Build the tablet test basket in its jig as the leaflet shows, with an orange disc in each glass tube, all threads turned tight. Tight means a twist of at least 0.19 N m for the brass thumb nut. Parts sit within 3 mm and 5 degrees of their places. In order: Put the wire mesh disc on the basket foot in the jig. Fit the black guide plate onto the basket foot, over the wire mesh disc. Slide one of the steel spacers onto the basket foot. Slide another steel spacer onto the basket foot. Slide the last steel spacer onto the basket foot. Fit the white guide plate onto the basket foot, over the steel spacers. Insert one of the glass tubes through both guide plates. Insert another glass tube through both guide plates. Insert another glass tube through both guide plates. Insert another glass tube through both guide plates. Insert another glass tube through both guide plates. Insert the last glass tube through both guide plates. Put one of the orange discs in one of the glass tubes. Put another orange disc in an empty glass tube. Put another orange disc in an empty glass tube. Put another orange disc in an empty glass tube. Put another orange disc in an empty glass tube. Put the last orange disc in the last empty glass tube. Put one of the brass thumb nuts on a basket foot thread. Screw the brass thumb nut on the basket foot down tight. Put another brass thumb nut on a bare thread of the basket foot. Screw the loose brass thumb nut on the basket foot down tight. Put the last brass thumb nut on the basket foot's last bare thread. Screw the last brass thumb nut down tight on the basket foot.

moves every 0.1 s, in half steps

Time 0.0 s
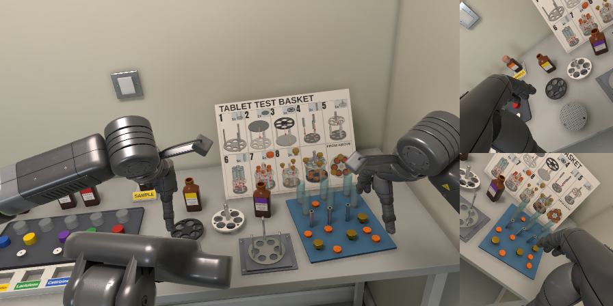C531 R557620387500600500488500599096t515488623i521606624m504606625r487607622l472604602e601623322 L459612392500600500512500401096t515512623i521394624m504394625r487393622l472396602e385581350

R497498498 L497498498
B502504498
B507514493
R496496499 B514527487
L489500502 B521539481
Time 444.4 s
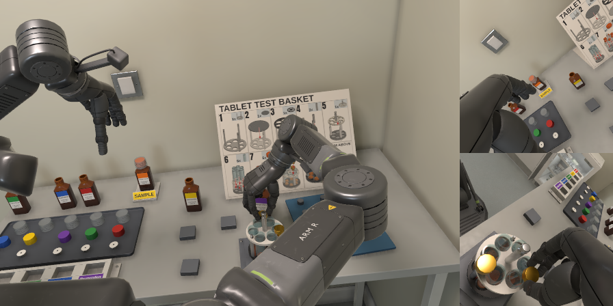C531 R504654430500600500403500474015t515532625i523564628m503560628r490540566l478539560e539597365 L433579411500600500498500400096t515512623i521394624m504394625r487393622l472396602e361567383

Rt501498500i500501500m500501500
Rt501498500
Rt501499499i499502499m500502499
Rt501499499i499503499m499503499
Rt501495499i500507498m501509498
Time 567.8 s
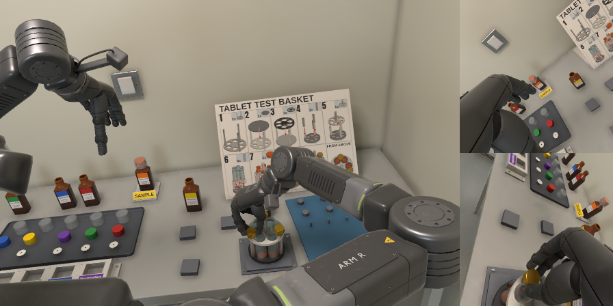C531 R495654415500600500407500536018t509528626i522562628m503561629r490541565l479539559e556597342 L433579411500600500498500400096t515512623i521394624m504394625r487393622l472396602e361566383

Rt499500500i499503500m499503500
Rt500499500i499503500m499504500
Rt503495498i500505498m501506498
Rt505496498i501504498m503506497
Rt505498499i502502499m503502498
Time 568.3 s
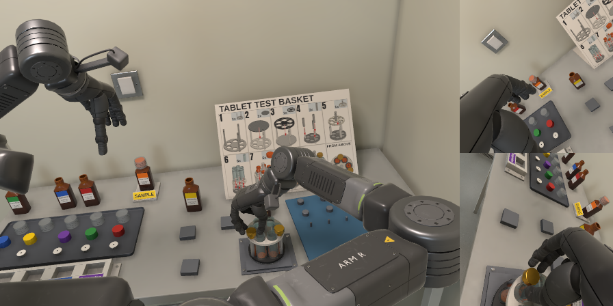C531 R496654415500600500407500536027t511526625i522567626m503568627r490541565l479539559e556597342 L433579411500600500498500400096t515512623i521394624m504394625r487393622l472396602e361566383

Rt504501500i502500500m502499499
Ri501498500
Rm501498499
Ri500499499
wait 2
R500498497500498500500i500501500m500501500
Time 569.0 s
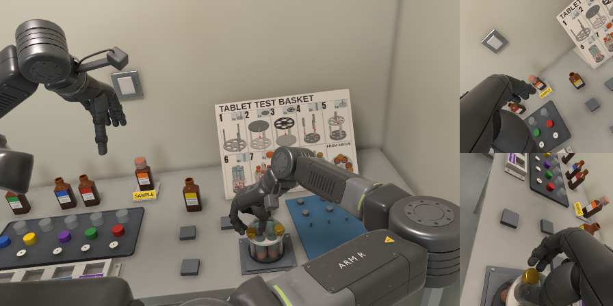C531 R496654415500600501407500536025t515527625i523566625m506566625r490541565l479539559e556597342 L433579411500600500498500400096t515512623i521394624m504394625r487393622l472396602e361566383

R500498497500492500500
R500498497500472500500e491496516
R497498498500452500500
R496498499500442500500
R497500498498442499500
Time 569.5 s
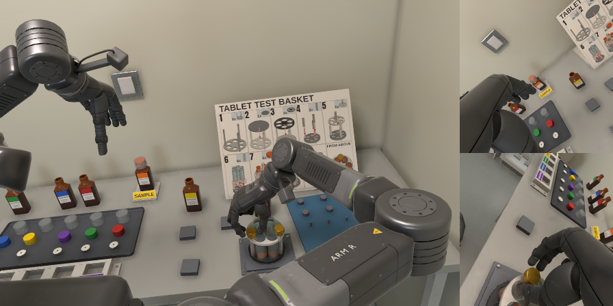C531 R496654415500600500400500503026t515527625i523567625m506567625r490541565l479539559e553597347 L433579411500600500498500400096t515512623i521394624m504394625r487393622l472396602e361566383

R498496499500462500500
hold
hold
hold
hold
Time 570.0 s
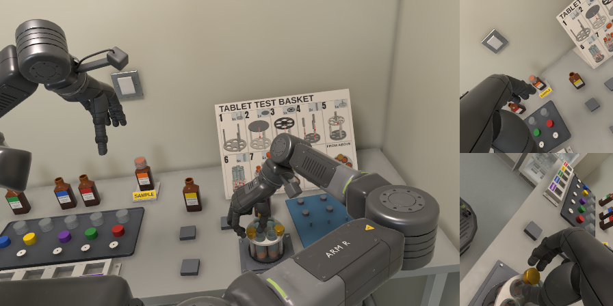C531 R496654415499600500400499492026t515527625i523567625m506567625r490541565l479539559e551598351 L433579411500600500498500400096t515512623i521394624m504394625r487393622l472396602e361566383

Rt500510499i498492500m498490500
hold
Rt500509500i498492500
Rt501515498i498492499m499490498
Rt501521496i498492499m500488497
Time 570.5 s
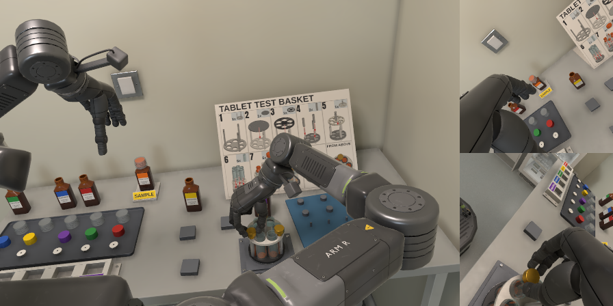C531 R496654415500600500400500492017t514530626i521562627m503560627r490541565l479539559e551598351 L433579411500600500498500400096t515512623i521394624m504394625r487393622l472396602e361566383

Rt502527493i499491499m501487497
Rt503532489i499490498m502486494
Rt502530490m502483492
Rt501529490
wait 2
R497502498498512499500
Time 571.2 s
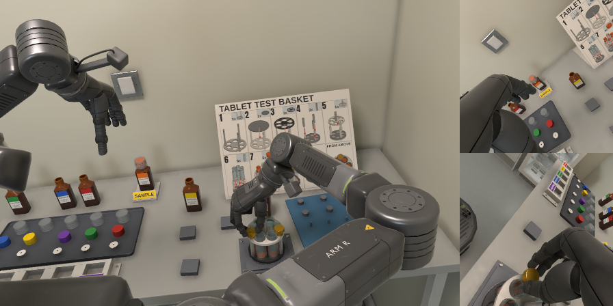C531 R496653415499600500400499492016t515531627i521563628m504560628r490541565l479539559e551598351 L433579411500600500498500400096t515512623i521394624m504394625r487393622l472396602e361566383

R497502498498526499500
R497502498501532498500
R498502499501532498500
R498502499500532500500
R498502499500534500500e514490478
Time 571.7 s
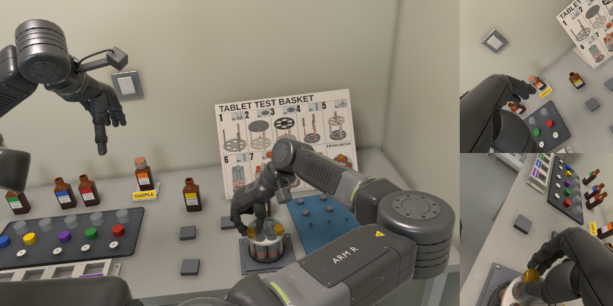C531 R496653415500600500401500516016t510531626i521562627m504561628r490541565l479539559e554598346 L433579411500600500498500400096t515512623i521394624m504394625r487393622l472396602e361566383

R499502502500534500500
R499500502500532500500
R499500502500520500500
hold
hold
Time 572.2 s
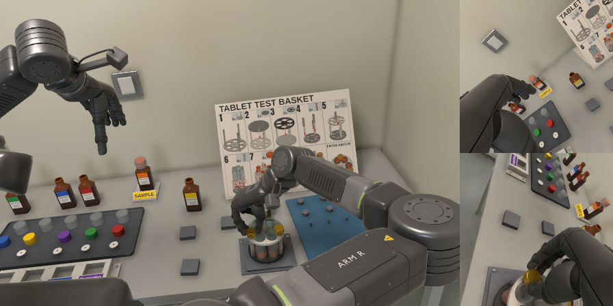C531 R495654414499600500406500535015t507532626i521561627m504562628r490541565l479539559e556596342 L433579411500600500498500400096t515512623i521394624m504394625r487393622l472396602e361566383

Rt506504499i499493498m501486494
R499500502501502498500t502501500i500498500m500495499
Rt500501500i500501500m500501500
R501500498t499502500i500502500m499503501
Rt499501499i499503499m500504500
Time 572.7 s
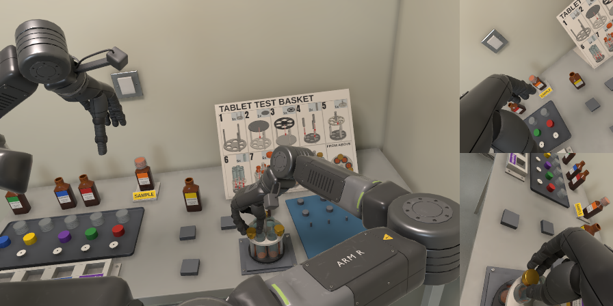C531 R495654415500600500407500536019t508529626i521563628m504562628r490541565l479539559e556596342 L432579411500600500498500400096t515512623i521394624m504394625r487393622l472396602e361566383

Rt500499499i499502500m500504500
Rt501495499i499504499m500505499
Rt504494499i501507498m501507498
Rt506497499i503504498m502503498
Rt505501499i503500499m502500498
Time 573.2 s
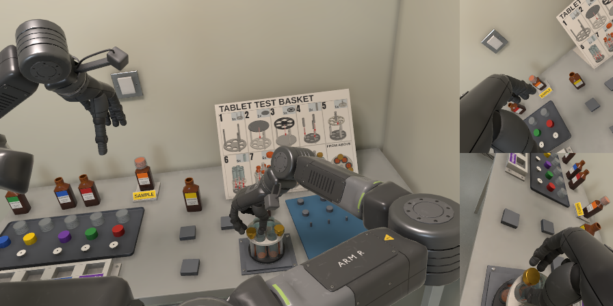C531 R496654415500600500407500536030t511524625i521569625m505569626r490541565l479539559e556596342 L433579411500600500498500400096t515512623i521394624m504394625r487393622l472396602e361566383

Rt504502500
Rt502502500
Rm501499500
Ri500499500
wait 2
R498498499500498500500i501500500
R500498497500494500500
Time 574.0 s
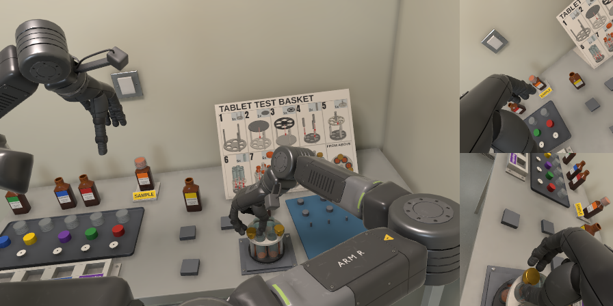C531 R496654415500600500406500535025t514527624i524566625m507567625r490541565l479539559e556596342 L433579411500600500498500400096t515512623i521394624m504394625r487393622l472396602e361566383

R500498497500474500500i500501500
R498498499500452500500
R496498499500440500500
R497498500500444500500
R498498499500462500500
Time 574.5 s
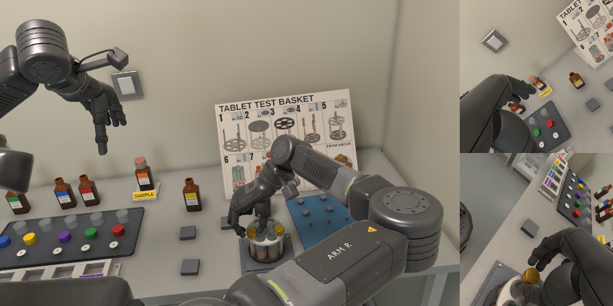C531 R496654415500600500400500495025t514527624i523567625m507567625r490541565l479539559e552598350 L433579411500600500498500400096t515512623i521394624m504394625r487393622l472396602e361566383

hold
R498496496
hold
hold
R498480499e501486498
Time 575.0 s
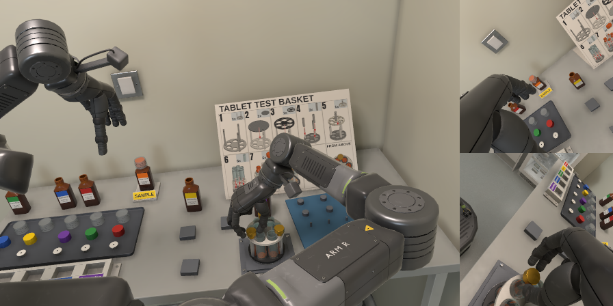C531 R496654415500600500400500492025t514527624i523567625m507567625r490541565l479539559e551599351 L433579411500600500498500400096t515512623i521394624m504394625r487393622l472396602e361566383

R498460499
R498442499
R498436496
R498434496
R497440498
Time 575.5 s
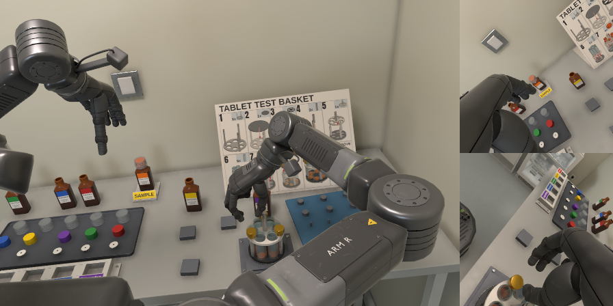C531 R496639415500600500400500492025t514527624i523567625m507567625r490541565l479539559e551594351 L433579411500600500498500400096t515512623i521394624m504394625r487393622l472396602e361566383

R498464499
R498486499
R498496499
hold
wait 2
R483482473
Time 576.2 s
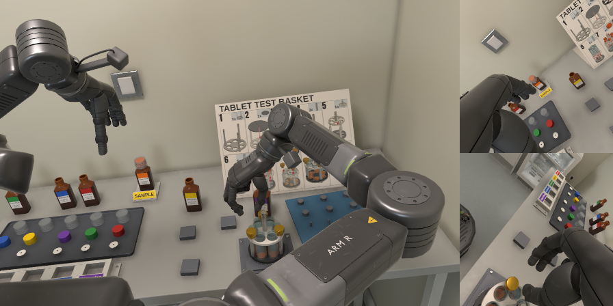C531 R496636415500600500400500492025t514527624i523567625m507567625r490541565l479539559e551592351 L433579411500600500498500400096t515512623i521394624m504394625r487393622l472396602e361566383

R467466447e516482474
R458452428
R458452425
R460456432
R467464447
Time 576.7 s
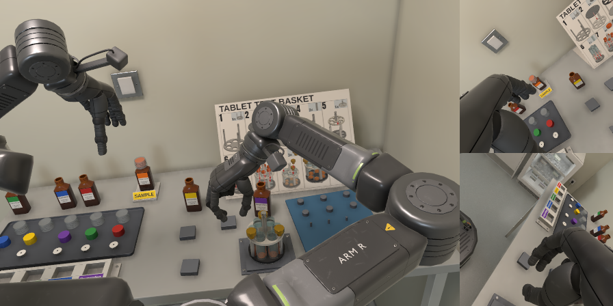C531 R487627399500600501400500492025t514527624i523567625m507567625r490541565l479539559e555589343 L433579411500600500498500400096t515512623i521394624m504394625r487393622l472396602e361566383

R479478468
hold
hold
hold
hold
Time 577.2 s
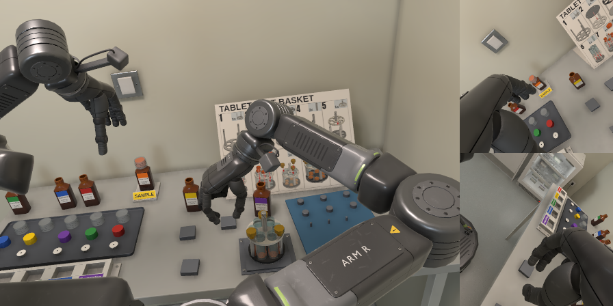C531 R485624396500600500400500492025t514527624i523567625m507567625r490541565l479539559e556588342 L433579411500600500498500400096t515512623i521394624m504394625r487393622l472396602e361566383

hold
hold
hold
hold
hold
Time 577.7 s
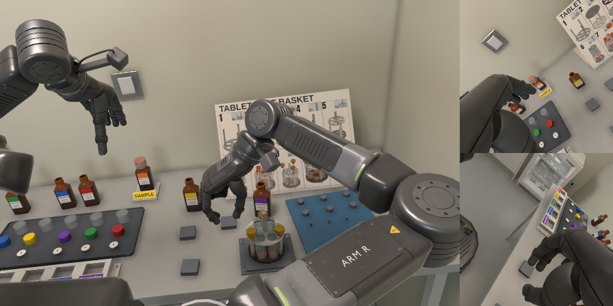C531 R485624395500600500400500492025t514527624i523567625m507567625r490541565l479539559e556588342 L433579411500600500498500400096t515512623i521394624m504394625r487393622l472396602e361566383

hold
hold
hold
hold
hold
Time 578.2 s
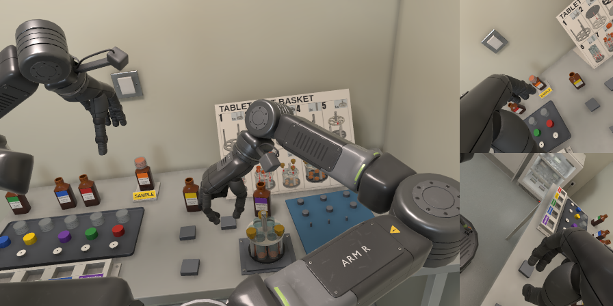C531 R485624395500600500400500492025t514527624i523567625m507567625r490541565l479539559e556588342 L433579411500600500498500400096t515512623i521394624m504394625r487393622l472396602e361566383

done
